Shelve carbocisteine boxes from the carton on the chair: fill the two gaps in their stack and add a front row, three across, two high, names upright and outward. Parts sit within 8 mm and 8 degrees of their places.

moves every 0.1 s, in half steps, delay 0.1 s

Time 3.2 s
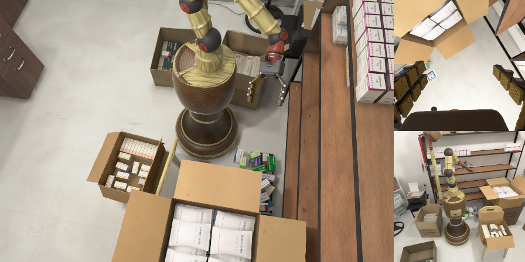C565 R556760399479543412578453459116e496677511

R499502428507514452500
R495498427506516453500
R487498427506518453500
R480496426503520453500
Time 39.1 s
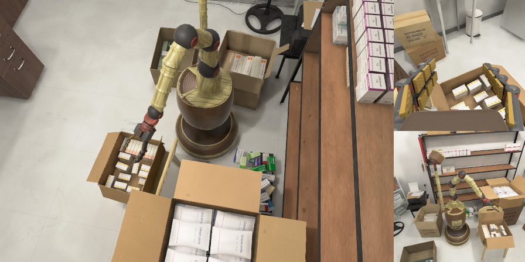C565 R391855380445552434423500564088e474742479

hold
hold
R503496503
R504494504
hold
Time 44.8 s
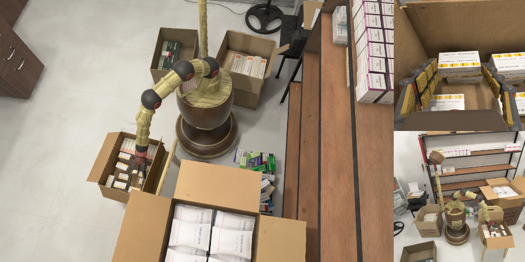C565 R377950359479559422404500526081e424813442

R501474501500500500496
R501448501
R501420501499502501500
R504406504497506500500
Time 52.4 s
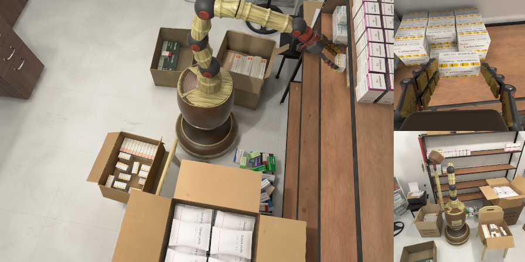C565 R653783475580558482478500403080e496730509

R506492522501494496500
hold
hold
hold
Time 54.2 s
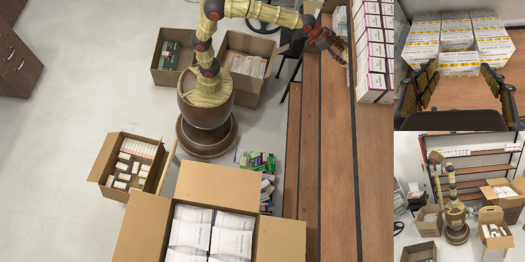C565 R665786481578560481477499403080e508730507

R520498494
R506504494500498497510
R500504497500500497507
R499502499500500500500
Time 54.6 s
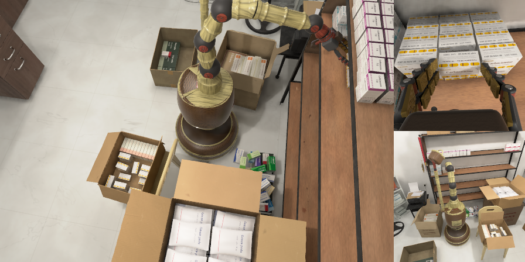C565 R671788480577560480476499403080e514732507

R499500499
hold
hold
R493496499
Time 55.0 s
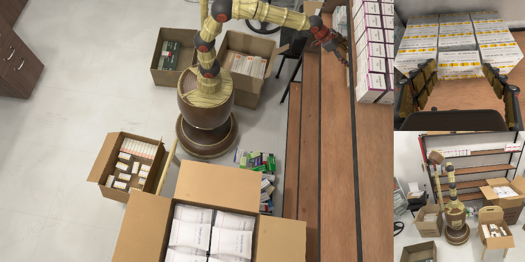C565 R671789480578560480476499403087e514732507

R482494502
R470494505
R465492505
R466494504
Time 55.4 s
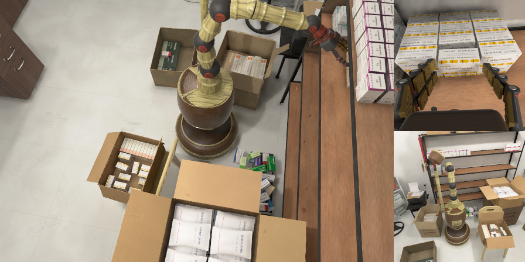C565 R668788480578560480476499403087e511731507

R479494502
hold
hold
hold
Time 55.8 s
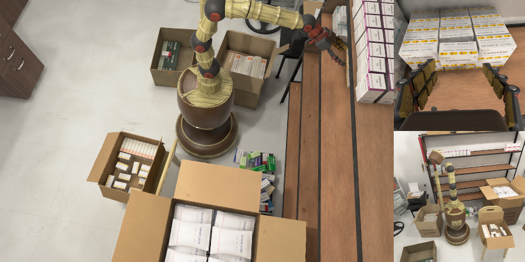C565 R664788481578560480476499403087e507731507

hold
hold
R496494499
hold
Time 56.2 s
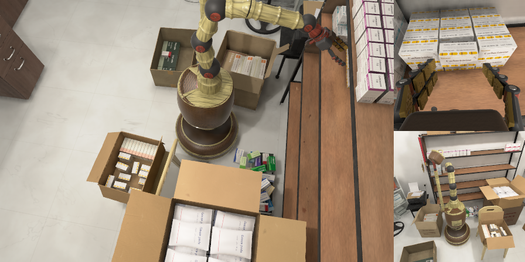C565 R664788481578560480476499403087e507731507

hold
hold
R498506496500494503466
R501512496502490504500
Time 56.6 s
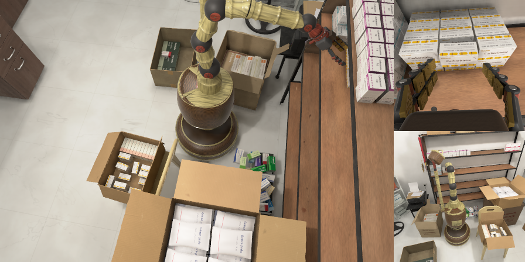C565 R664787481578560481477499403087e507731508

R503516494502488507500
R501514496503486508500
R500514497503486508500
R501512496503486506500
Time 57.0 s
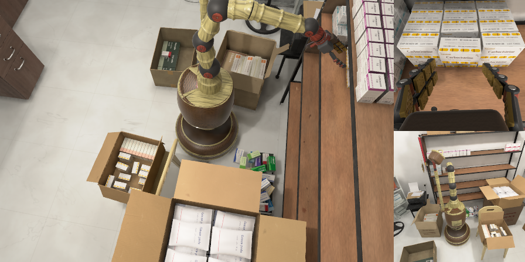C565 R665791481576565489486499401084e510731507

R507510496502488504500
R514506494500492503500
R520502494501496501500
R522500494
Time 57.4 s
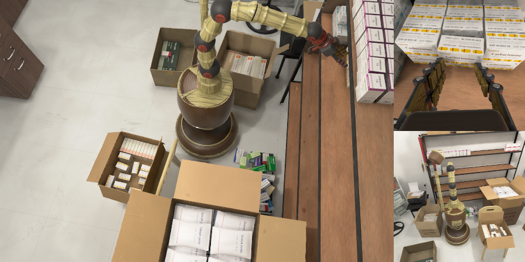C565 R667793480574567495494500400053e514731505

R517498494
R506494497
R479486502500500497500
R452474504498502493500
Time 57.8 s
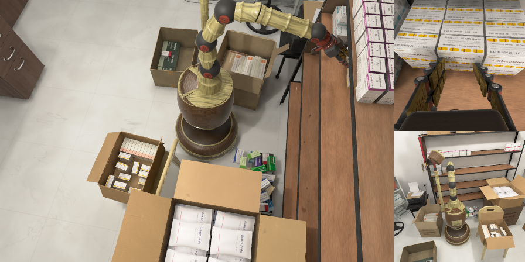C565 R670794479574567496494500400053e518732504

R429460493497506486500
R420452474497514483536
R425466440498524490500
R438486414501530499500
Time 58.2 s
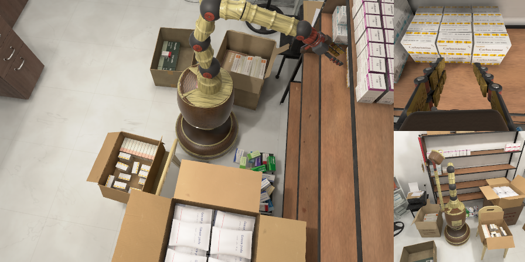C565 R656786476580559489487499401053e502731508

R457498418503526503500
R469500437502520504500
R482496467500512503500
R491494489
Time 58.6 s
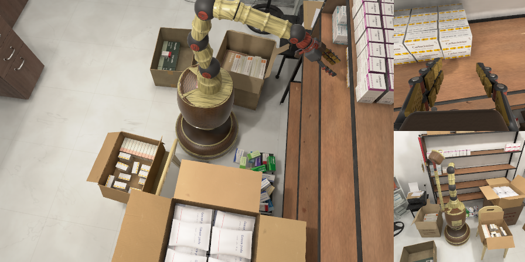C565 R648785462576560477471501404068e496730509

hold
hold
hold
hold
hold
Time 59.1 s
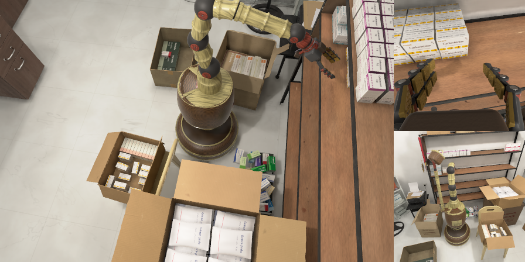C565 R647785461576561476470500405089e496730510

hold
R499498499
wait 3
R492498473499506499500
R484498444498512496500
R475500407498516496500
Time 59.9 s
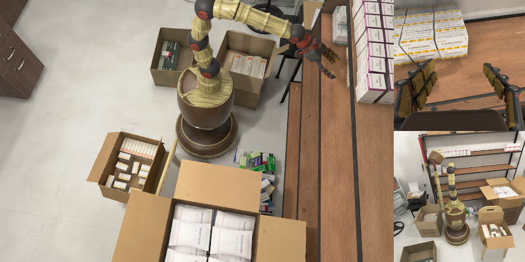C565 R648785461576561476470500405089e496730509

R467502381498522496500
R457506365498526496500
R451508363498526496500
R441508364497526497500
